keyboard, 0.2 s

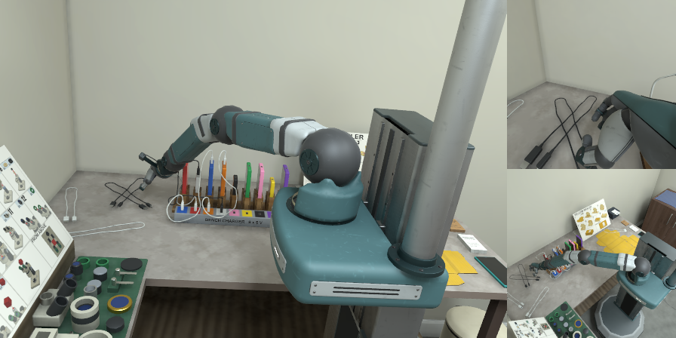R -337 645 1386, -58 81 3, 1 -4 100, 18, tips 17 24 107, 17 70 108, 6 44 74. Base. Camera 707, 4 37 93, 100 -10 0

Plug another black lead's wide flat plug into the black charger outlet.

> a1 x1
